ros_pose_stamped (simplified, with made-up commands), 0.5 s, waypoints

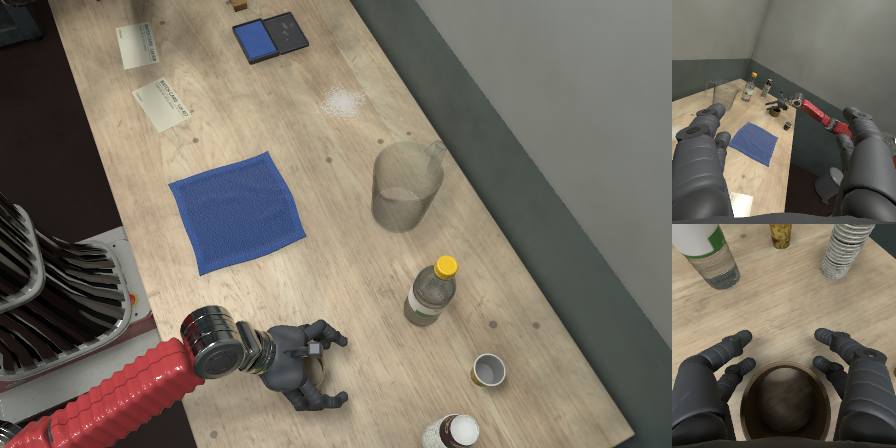R 584 -605 42, 62 -29 -73, -43 -90 0, 69, tips 18 -43 146, 18 42 147, -18 43 146, -18 -44 146. L 528 77 375, 11 -99 -10, -89 -14 43, 126, tips 18 74 147, 18 -74 147, -18 -74 147, -18 74 147. Camera 488 -751 924, 22 39 -90, 90 -43 4
right_pose: {position: {x: 0.5844, y: -0.6048, z: 0.0419}, orientation: {x: 0.907, y: -0.206, z: 0.357, w: 0.080}}
right_gripper: {position: 0.0694}
right_thumb: {thumb_x: 0.0185, thumb_y: -0.0430, thumb_z: 0.1465}
right_index: {index_x: 0.0184, index_y: 0.0423, index_z: 0.1469}
right_middle: {middle_x: -0.0184, middle_y: 0.0432, middle_z: 0.1465}
right_ring: {ring_x: -0.0184, ring_y: -0.0437, ring_z: 0.1462}
left_pose: {position: {x: 0.5276, y: 0.0767, z: 0.3751}, orientation: {x: 0.651, y: -0.359, z: 0.386, w: 0.546}}
left_gripper: {position: 0.1261}
left_thumb: {thumb_x: 0.0184, thumb_y: 0.0740, thumb_z: 0.1466}
left_index: {index_x: 0.0184, index_y: -0.0741, index_z: 0.1465}
left_middle: {middle_x: -0.0184, middle_y: -0.0741, middle_z: 0.1465}
left_ring: {ring_x: -0.0184, ring_y: 0.0741, ring_z: 0.1465}

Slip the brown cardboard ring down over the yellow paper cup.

right_pose: {position: {x: 0.6958, y: -0.6552, z: 0.0455}, orientation: {x: 0.856, y: -0.201, z: 0.464, w: 0.108}}
right_gripper: {position: 0.0699}
right_thumb: {thumb_x: 0.0185, thumb_y: -0.0433, thumb_z: 0.1462}
right_index: {index_x: 0.0184, index_y: 0.0427, index_z: 0.1469}
right_middle: {middle_x: -0.0184, middle_y: 0.0428, middle_z: 0.1465}
right_ring: {ring_x: -0.0184, ring_y: -0.0440, ring_z: 0.1462}
left_pose: {position: {x: 0.5277, y: 0.0766, z: 0.3750}, orientation: {x: 0.650, y: -0.360, z: 0.386, w: 0.546}}
